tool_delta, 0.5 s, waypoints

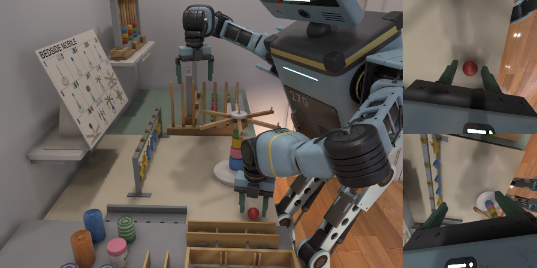R -27 331 1170, 0 100 0, 94 0 34, 110. L 151 625 767, 1 100 0, 95 -1 -30, 55. Base. Camera 653, 0 43 90, 100 1 0

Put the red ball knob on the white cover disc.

R500500500 L500500515501500500445 B500500500
